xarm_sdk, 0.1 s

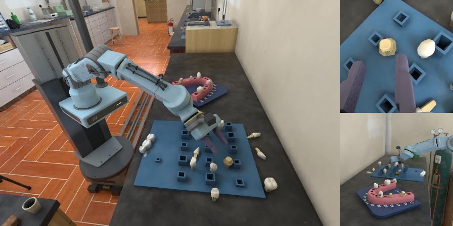R 898 -18 74, 81 -13 -57, -17 -99 -1, 38. Camera 1017 -368 491, -51 61 -61, 79 61 -6
arm.set_servo_cartesian([898.5, -18.4, 74.3, -179.5, -55.1, -10.0])
arm.set_gripper_position(454)

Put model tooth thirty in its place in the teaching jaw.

arm.set_servo_cartesian([898.4, -18.2, 71.9, -179.6, -55.2, -9.8])
